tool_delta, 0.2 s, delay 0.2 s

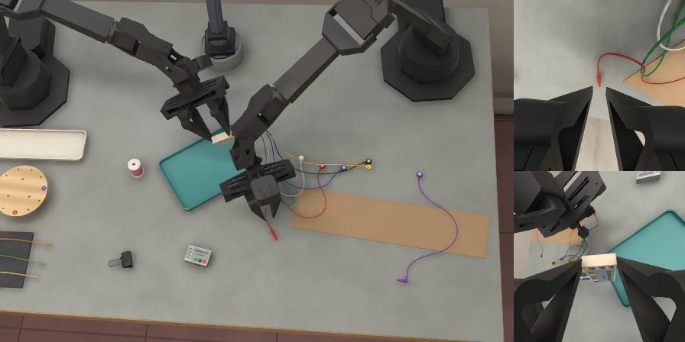R -201 1403 772, 46 76 -47, -87 49 -6, 39. L -107 1492 623, 17 85 -49, 94 1 35, 16. Camera 1541, -8 90 44, 100 9 0

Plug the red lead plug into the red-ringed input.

R500500500500500500496 L501498510498500495499
